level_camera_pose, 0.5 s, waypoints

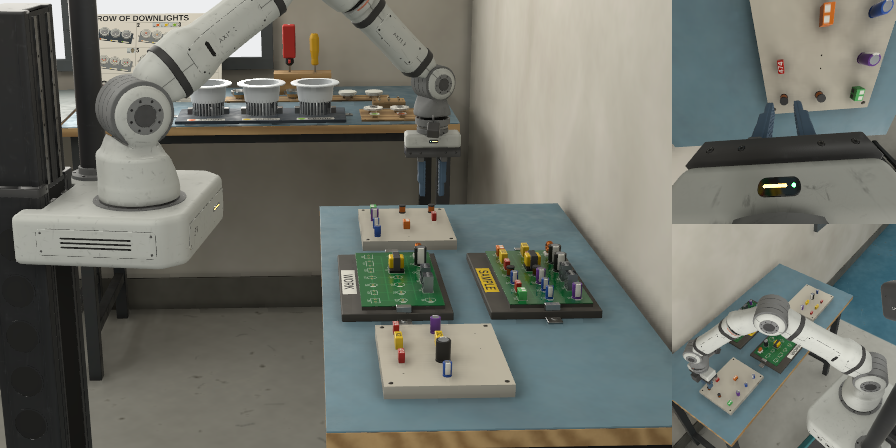R 192 611 2223, 0 100 0, -100 0 -2, 27. Base. Camera 680, 0 29 96, 100 1 0
R548653806500600500400500498027 B500500500

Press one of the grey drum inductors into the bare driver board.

R548661806
